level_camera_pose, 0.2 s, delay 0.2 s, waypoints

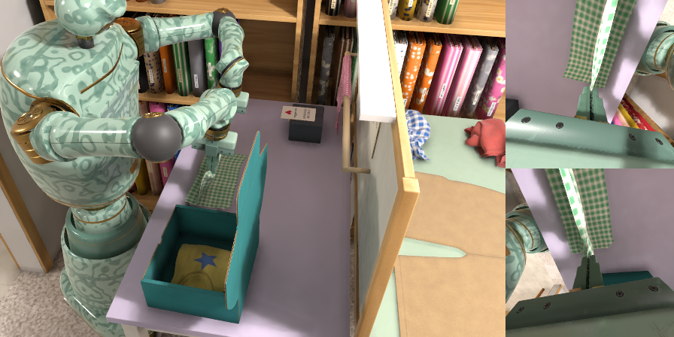R -111 815 922, -13 99 -1, 98 13 -15, 2. L -81 814 1113, -12 99 0, -98 -12 15, 3. Base. Camera 944, 0 66 75, 100 0 0
R472704480487599499598513485002 L480703528488599500402488515003 B500500500

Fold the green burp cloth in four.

R465697482488599499598511485004 L471698529488599500402488514005
